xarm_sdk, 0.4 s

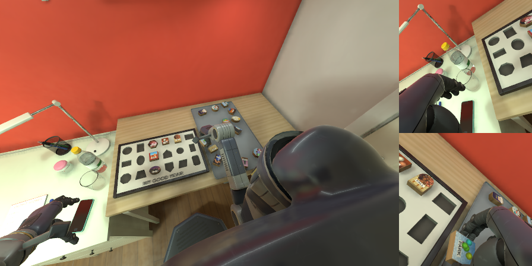R 436 -275 71, 0 2 -100, 99 -16 0, 36, tips 15 20 124, 23 71 126, 6 71 125, -10 40 60, -21 40 54. L 329 273 186, 0 -1 -100, -100 0 0, 96, tips 15 12 123, 21 -106 124, 4 -106 125, -13 -107 122, -28 -104 102. Base. Head -31 52. Camera 96 -37 673, 53 -31 -79, -51 -86 0
right.set_servo_cartesian([436.1, -275.3, 70.9, 179.9, -1.0, 80.7])
right.set_gripper_position(321)
right.move_thumb(14.9, 19.7, 124.4)
right.move_index(23.1, 70.8, 125.6)
right.move_middle(6.3, 71.1, 125.0)
right.move_ring(-9.8, 40.2, 59.6)
right.move_little(-21.4, 39.9, 53.6)
left.set_servo_cartesian([329.5, 273.0, 186.3, -179.8, -0.3, -90.1])
left.set_gripper_position(850)
left.move_thumb(15.0, 12.0, 123.1)
left.move_index(21.1, -105.7, 124.2)
left.move_middle(4.0, -106.2, 125.3)
left.move_ring(-12.5, -106.9, 121.5)
left.move_little(-28.2, -104.4, 102.2)
base.move(0.0, 0.0, 0.0)
head.move(-30.6, 51.9)

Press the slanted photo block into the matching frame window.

right.set_servo_cartesian([418.4, -189.5, 69.9, 181.2, -2.2, 120.2])
right.set_gripper_position(191)
right.move_thumb(19.7, 62.2, 107.4)
right.move_index(20.7, 47.6, 118.5)
right.move_middle(5.5, 50.1, 116.9)
right.move_ring(-9.8, 41.6, 56.9)
right.move_little(-21.5, 41.2, 51.6)
left.set_servo_cartesian([329.8, 272.8, 186.2, -179.8, -0.3, -90.1])
base.move(-0.1, 0.0, 0.0)
